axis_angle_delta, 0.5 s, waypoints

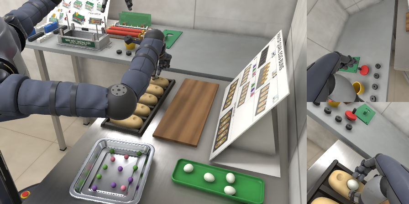R 594 30 50, -6 6 -100, 57 82 1, 27, tips 15 26 124, 24 67 125, 7 68 125, -10 42 60, -22 41 54. L 501 280 254, 0 0 -100, -100 0 0, 96, tips 15 12 123, 21 -106 124, 4 -106 125, -13 -107 122, -28 -104 102. Camera 291 -941 605, 24 79 -56, 96 -30 -1

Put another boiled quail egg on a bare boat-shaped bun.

right position: -0.3 -2.4 2.9; rotation: -0.21 0.06 0.98 2.6; gripper: 2.9; thumb: 0.0 -0.1 0.0; index: 0.0 0.2 0.0; middle: 0.0 0.1 0.0; ring: 0.0 -0.1 0.6; little: 0.0 0.0 0.3
left position: 0.0 0.0 0.0
